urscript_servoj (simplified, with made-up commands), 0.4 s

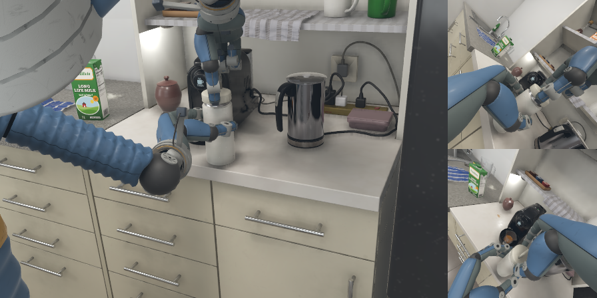R joints 120 22 27 78 103 22 -132, 879 -284 1103, 0 0 -100, 100 9 0, 41, tips 26 30 198, 26 121 200, 11 72 101, -19 69 90. L joints 67 -23 54 39 -2 66 29, 873 -278 1018, 78 -62 -14, -62 -78 0, 66, tips 27 -27 198, 37 -119 200, 7 -120 200, -21 -119 194. Torso joints 438. Camera -227 -475 1445, 90 15 -41, 13 -99 -6
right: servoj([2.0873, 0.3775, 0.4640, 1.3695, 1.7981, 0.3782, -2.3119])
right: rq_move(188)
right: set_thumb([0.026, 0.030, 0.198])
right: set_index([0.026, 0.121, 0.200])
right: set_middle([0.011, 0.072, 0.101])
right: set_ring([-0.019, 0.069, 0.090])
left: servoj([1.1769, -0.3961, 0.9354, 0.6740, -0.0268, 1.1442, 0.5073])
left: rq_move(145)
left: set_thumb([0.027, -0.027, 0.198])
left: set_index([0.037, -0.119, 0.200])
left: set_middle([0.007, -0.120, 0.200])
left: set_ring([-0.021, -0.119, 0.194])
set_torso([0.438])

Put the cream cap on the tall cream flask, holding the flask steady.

right: servoj([2.0852, 0.3732, 0.4561, 1.3721, 1.7877, 0.3681, -2.2963])
right: rq_move(212)
right: set_thumb([0.027, 0.054, 0.194])
right: set_index([0.029, 0.098, 0.196])
right: set_middle([0.011, 0.071, 0.102])
left: servoj([1.1760, -0.3961, 0.9352, 0.6722, -0.0268, 1.1422, 0.5090])
left: rq_move(169)
left: set_thumb([0.026, -0.064, 0.190])
left: set_index([0.037, -0.100, 0.196])
left: set_middle([0.007, -0.109, 0.197])
left: set_ring([-0.021, -0.113, 0.193])
